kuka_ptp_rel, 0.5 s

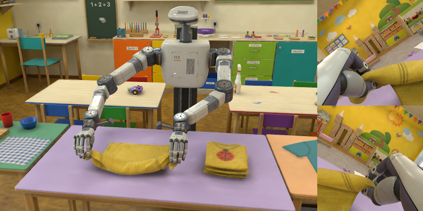R joints 64 40 -71 47 -14 1 93, 833 -375 70, 64 14 -76, 76 1 65, 0, tips 17 38 124, 23 53 126, 2 48 126, -12 47 122, -28 49 109. L joints 72 2 -92 45 -7 -42 98, 834 -5 73, 64 -4 -77, -77 0 -64, 0, tips 14 -39 125, 20 -51 126, 5 -50 126, -12 -46 122, -28 -49 110. Torso joints 579. Camera 1933 89 752, -92 -13 -37, -13 99 -1

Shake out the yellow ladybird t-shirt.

R: PTP_REL {A1 10.37, A2 0.88, A3 -24.51, A4 2.48, A5 10.88, A6 -5.47, A7 5.71}
L: PTP_REL {A1 -0.05, A2 -0.19, A3 0.83, A4 -0.44, A5 10.35, A6 0.54, A7 -8.33}
